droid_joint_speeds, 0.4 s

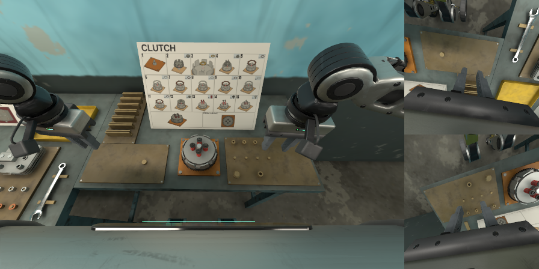R joints 69 58 -73 138 82 -98 83, 291 -190 153, -1 0 -100, 9 100 0, 40. L joints 64 82 -72 132 82 -87 43, 307 310 134, 0 0 -100, 11 99 0, 22. Torso joints 439. Base. Head 0 57. Camera 110 0 489, 54 0 -84, 0 -100 0

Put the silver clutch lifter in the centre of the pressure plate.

done
